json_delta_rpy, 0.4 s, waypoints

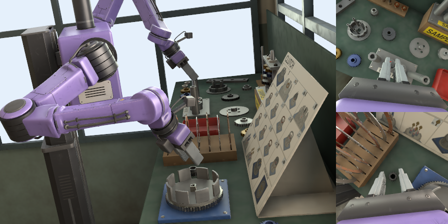R 271 -486 871, 46 26 -85, 50 -87 0, 38. L 421 89 947, 53 0 -85, 0 -100 0, 14. Base. Camera 84 -1526 1341, 13 94 -30, 98 -17 -13

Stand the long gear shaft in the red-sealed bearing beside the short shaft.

{"right": {"position": {"x": 0.4, "y": 0.1, "z": 0.0}}, "left": {"position": {"x": 0.3, "y": -0.1, "z": 3.8}, "grip": 0.36}}
